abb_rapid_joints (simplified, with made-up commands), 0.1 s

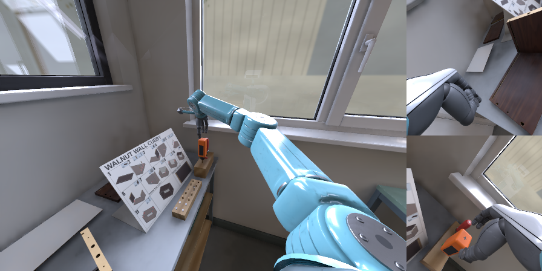R joints 113 55 -90 54 56 -86 63, 607 -595 1041, 0 -1 -100, 39 -92 1, 63, tips 15 8 124, 21 85 126, 4 86 125. L joints 71 64 -56 133 57 -79 49, 468 228 939, 0 0 -100, -97 26 0, 0, tips 21 -44 80, 18 -46 124, 6 -43 74. Torso joints 236. Base. Head -50 23. Camera 157 -71 1326, 59 -70 -40, -77 -64 0
T_ROB_R: MoveAbsJ [113.3,54.7,-90.3,53.9,56.0,-86.1,63.4], v10, fine, tool0;
T_ROB_R: g_MoveTo 62.7;
T_ROB_R: Set_thumb [15.4,7.7,124.5];
T_ROB_R: Set_index [21.4,85.0,125.5];
T_ROB_R: Set_middle [3.8,85.8,125.1];
T_ROB_L: MoveAbsJ [71.3,64.1,-56.2,132.9,57.5,-78.8,48.9], v10, fine, tool0;
T_ROB_L: g_MoveTo 0.0;
T_ROB_L: Set_thumb [21.3,-43.8,80.3];
T_ROB_L: Set_index [17.7,-46.3,124.0];
T_ROB_L: Set_middle [6.4,-43.3,74.4];
Set_torso [236.5];
Set_base [0.0,0.0,0.0];
Set_head [-49.9,23.3];

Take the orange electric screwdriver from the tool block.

T_ROB_R: MoveAbsJ [112.4,54.7,-90.0,53.4,56.3,-85.5,64.1], v60, fine, tool0;
T_ROB_R: g_MoveTo 62.3;
T_ROB_R: Set_thumb [15.3,7.4,124.5];
T_ROB_R: Set_index [21.4,84.8,125.5];
T_ROB_L: Set_thumb [21.9,-44.5,80.9];
T_ROB_L: Set_index [17.2,-48.0,124.8];
T_ROB_L: Set_middle [6.2,-43.2,74.7];
Set_base [0.1,0.0,0.0];
Set_head [-49.8,23.4];
